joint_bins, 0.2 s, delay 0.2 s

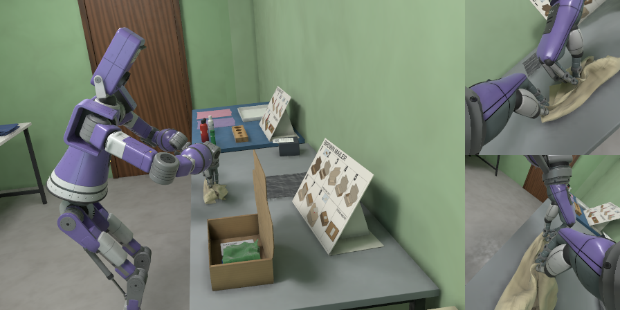R joints 84 29 -77 90 86 -55 -39, 466 19 43, 0 2 -100, 0 100 2, 0, tips 15 40 124, 23 51 126, 5 50 126, -12 47 122. L joints 49 44 -52 125 13 -73 54, 453 117 42, 9 -2 -100, -98 16 -9, 0, tips 16 -43 125, 23 -56 127, 3 -48 125, -12 -47 122. Torso joints 444. Base. Camera 492 -1744 779, 5 94 -33, 99 -8 -9

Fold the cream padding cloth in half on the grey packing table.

127 126 127 128 125 130 131 0 128 128 128 128 128 128 128 128 128 128 128 128 123 133 129 129 124 134 131 0 128 128 128 128 128 128 128 128 128 128 128 128 128 128 128 128
